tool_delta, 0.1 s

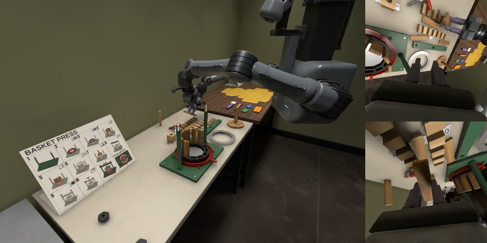R 49 538 1268, -42 69 -59, 75 -10 -66, 29. L 59 391 1036, 25 85 46, 41 -52 75, 30. Base. Camera 664, -1 44 90, 100 2 0

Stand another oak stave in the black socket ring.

R470542513494485494471 B500500500
